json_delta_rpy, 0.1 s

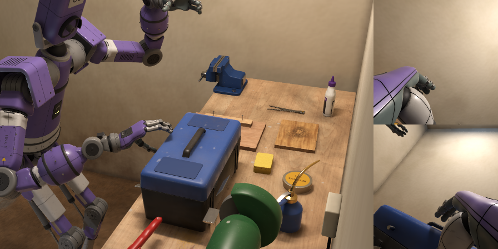R 516 -107 167, 68 52 -51, 47 22 85, 86, tips 15 -4 124, 21 97 126, 4 97 125, -12 98 122. L 476 212 509, 39 -92 -5, -92 -38 -11, 96, tips 15 12 123, 21 -106 124, 4 -106 125, -13 -107 122. Camera 1086 -1348 1008, -31 81 -50, 94 35 -2

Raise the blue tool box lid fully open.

{"right": {"position": {"x": 5.6, "y": -1.2, "z": -3.0}, "rotation": {"roll": -0.2, "pitch": 0.4, "yaw": 0.0}}}
